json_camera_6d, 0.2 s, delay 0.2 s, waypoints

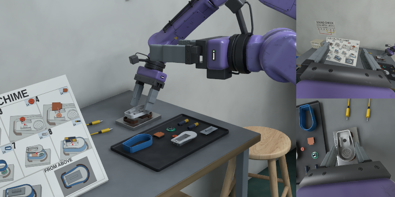R -23 21 1628, -33 95 -1, -71 -24 67, 54. L 43 -90 908, -85 -9 53, 53 -18 83, 94. Base. Camera 684, -4 -93 -37
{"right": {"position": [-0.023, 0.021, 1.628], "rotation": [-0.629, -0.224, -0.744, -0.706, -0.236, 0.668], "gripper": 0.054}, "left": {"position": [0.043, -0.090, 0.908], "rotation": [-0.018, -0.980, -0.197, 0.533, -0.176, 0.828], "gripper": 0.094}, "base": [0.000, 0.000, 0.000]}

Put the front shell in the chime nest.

{"right": {"position": [-0.024, 0.025, 1.633], "rotation": [-0.629, -0.223, -0.744, -0.705, -0.239, 0.668], "gripper": 0.046}, "left": {"position": [0.042, -0.089, 0.907], "rotation": [-0.018, -0.980, -0.197, 0.533, -0.176, 0.828], "gripper": 0.094}, "base": [0.000, 0.000, 0.000]}
